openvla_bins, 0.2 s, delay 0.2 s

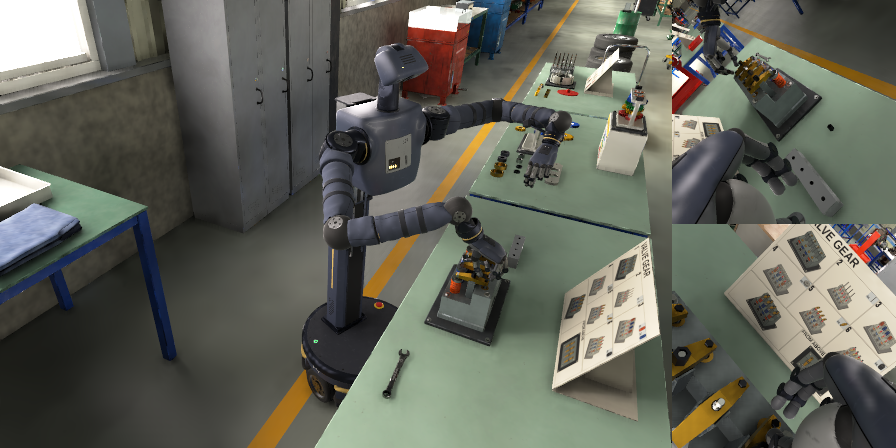R 409 137 1312, -2 85 52, 98 11 -14, 17, tips 15 34 123, 24 67 126, 6 66 125, -10 40 66, -21 39 60. L 685 -148 1676, -3 85 52, 62 -40 67, 23, tips 15 -27 124, 24 -66 125, 6 -66 125, -9 -40 66, -21 -39 59. Base. Camera 1823, 3 -85 -53

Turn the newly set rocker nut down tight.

124 126 132 128 128 128 71 129 126 128 128 128 128 128 128 128 128 128 128 128 128 128 128 128 128 128 128 128 62 128 128 128 128 128 128 128 128 128 128 128 128 128 128 128 128 128 128
